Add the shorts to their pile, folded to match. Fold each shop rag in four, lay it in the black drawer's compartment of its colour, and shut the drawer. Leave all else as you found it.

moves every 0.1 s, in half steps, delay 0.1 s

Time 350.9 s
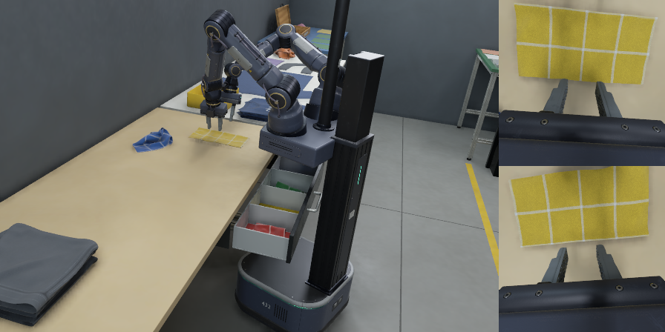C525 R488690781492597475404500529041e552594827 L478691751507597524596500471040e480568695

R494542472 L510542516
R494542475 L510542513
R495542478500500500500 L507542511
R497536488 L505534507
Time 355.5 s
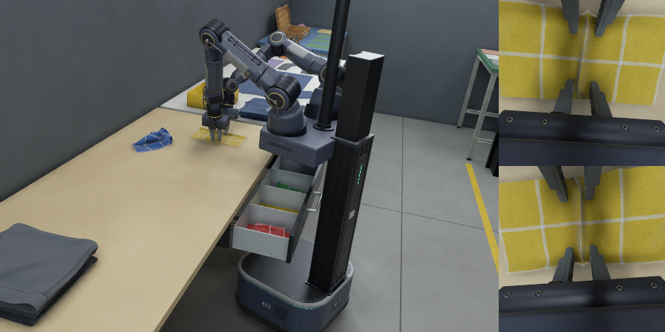C525 R486704774493597475404500528022e544602823 L480704755508596525596500471023e476576706

R503506500500500500495 L501504498498500499495
hold
R503504500
hold
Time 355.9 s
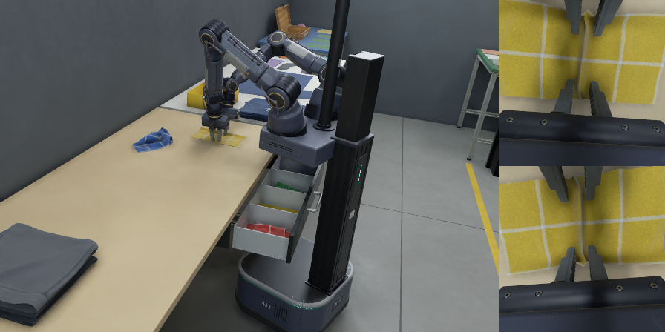C525 R486704774493597475404500528017e544602823 L480704755508597525596499471023e476577706

hold
L502504497
R503504500500500500495 L502504497500500500495
hold
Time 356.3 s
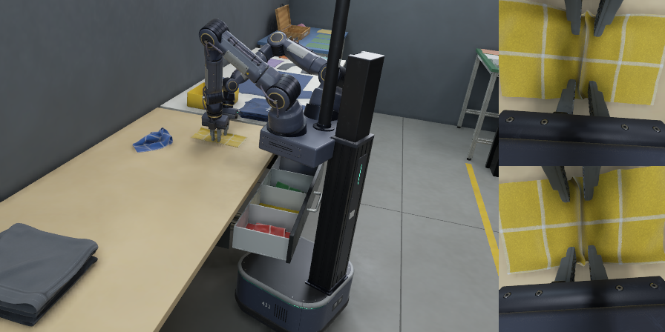C525 R486704774493597475404500528017e544602823 L480704755508596525596499471014e476577706

hold
hold
hold
hold
R503506500500500500496 L502504497499500502496
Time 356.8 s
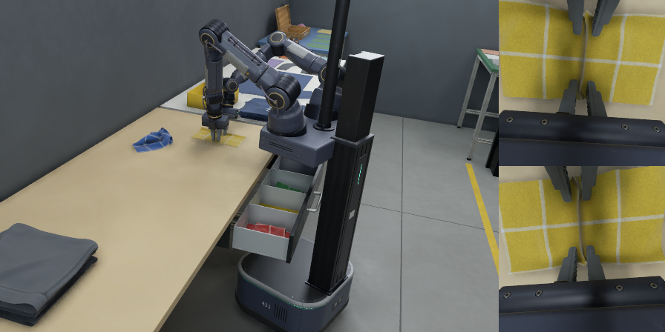C525 R486704774493597475404500528013e544602823 L480703755508596525596499471014e476577706

hold
R503504500 L501504498500500500496
L501504498
R502504501501500498497 L501504498500500500496
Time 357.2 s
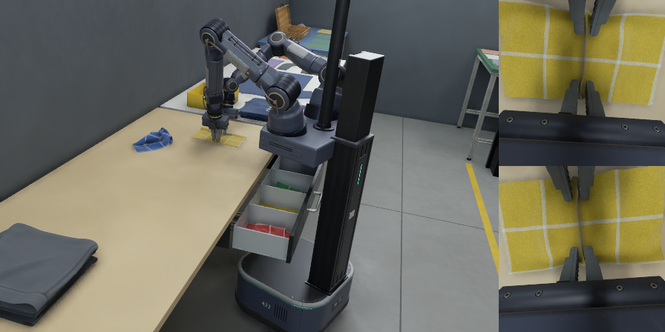C525 R486704774492597475404500528009e544602823 L480703755508597525596500471010e476576707

hold
R503506500500500500504 L502504497498500499503
hold
R503504500500500500495 L502504497500500500495
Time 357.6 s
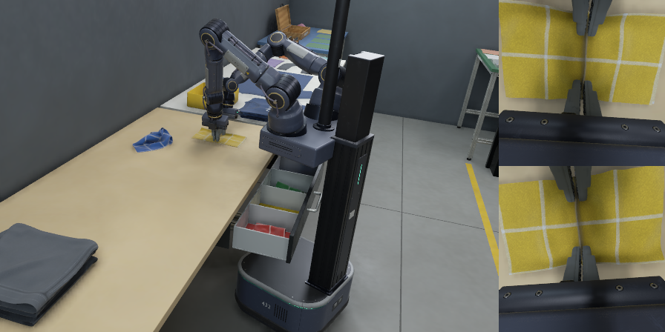C525 R486704774493597475404500528003e544602823 L480703755508596525596500471004e476576706

hold
hold
hold
hold
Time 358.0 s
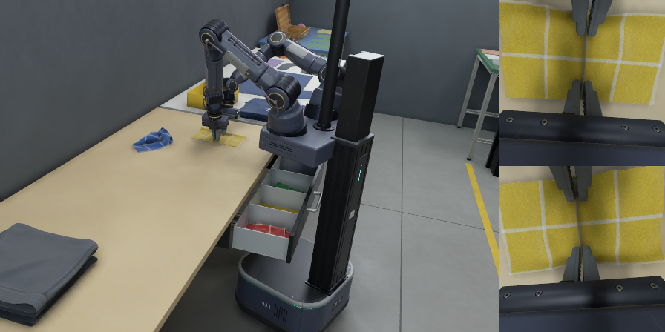C525 R486704774493597475404500528002e544602823 L480703755508596525596500471003e476576706

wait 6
L501506498
hold
hold
R502496501 L500496497
R500484500 L500484497
R498470499 L498472496
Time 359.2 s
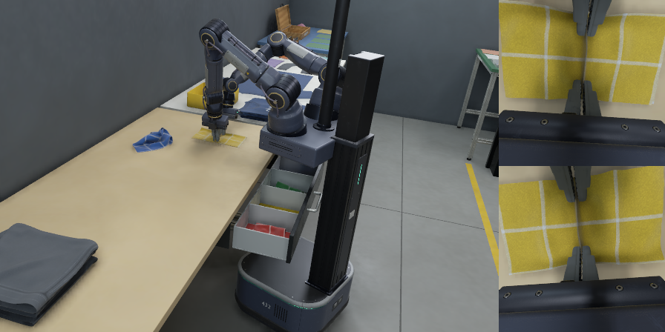C525 R486704774493597475404500528002e544602823 L480703755508596525596500471003e476576706

R498460496 L498462496
R498458496 L498456496
R497456495 L497456495
R495460491 L495460491
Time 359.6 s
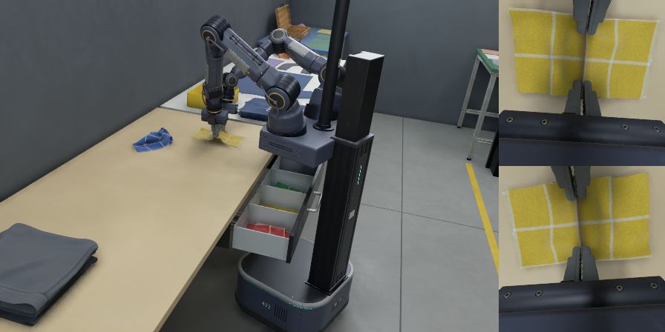C525 R485696774493597475404500528002e546596823 L479695755508596525596500471003e478570699

R490462487 L490462487
R488466483 L488464483
R485468478 L486468479
R481472475 L484472475
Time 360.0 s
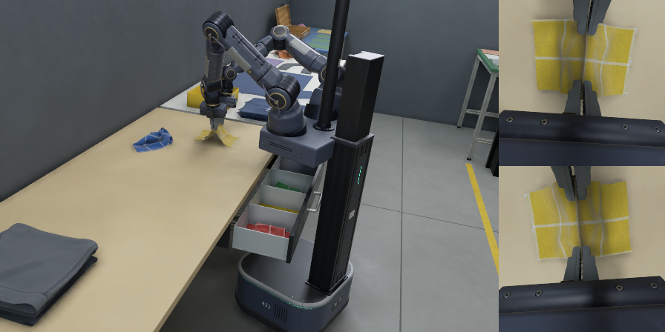C525 R482688771493597475404500528002e545593820 L477688752508596525596500471003e481567691

R481474472 L480476471
R481476470 L478476470
R481474470 L480476471
R480474471 L480474471
